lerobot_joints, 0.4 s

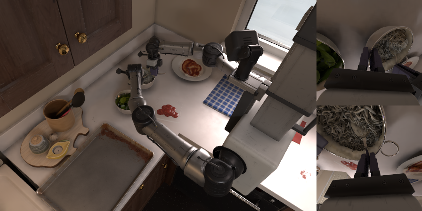R joints 89 20 -98 48 -75 91 13, 666 -193 1000, -21 9 -97, 24 -96 -14, 9. L joints 80 -2 -83 43 82 -65 56, 700 -72 979, 23 -32 -92, 17 -92 36, 10. Torso joints 440. Base. Camera 40 642 1996, 35 -51 -78, -77 -63 7
{"right_j1.pos": 88.8, "right_j2.pos": 20.0, "right_j3.pos": -98.0, "right_j4.pos": 48.2, "right_j5.pos": -75.0, "right_j6.pos": 91.3, "right_j7.pos": 12.6, "right_grip.pos": 9, "left_j1.pos": 80.0, "left_j2.pos": -2.0, "left_j3.pos": -82.6, "left_j4.pos": 43.2, "left_j5.pos": 81.6, "left_j6.pos": -65.2, "left_j7.pos": 56.0, "left_grip.pos": 11, "t1.pos": 439.6, "forward.pos": 0.0, "left.pos": 0.0, "turn_left.pos": 0.0}

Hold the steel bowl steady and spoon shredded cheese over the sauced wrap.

{"right_j1.pos": 91.5, "right_j2.pos": 25.4, "right_j3.pos": -102.1, "right_j4.pos": 65.1, "right_j5.pos": -84.4, "right_j6.pos": 80.4, "right_j7.pos": 19.1, "right_grip.pos": 0, "left_j1.pos": 79.6, "left_j2.pos": -2.1, "left_j3.pos": -82.6, "left_j4.pos": 42.9, "left_j5.pos": 81.5, "left_j6.pos": -64.7, "left_j7.pos": 55.7, "left_grip.pos": 9, "t1.pos": 444.6, "forward.pos": 0.0, "left.pos": -0.1, "turn_left.pos": 0.0}
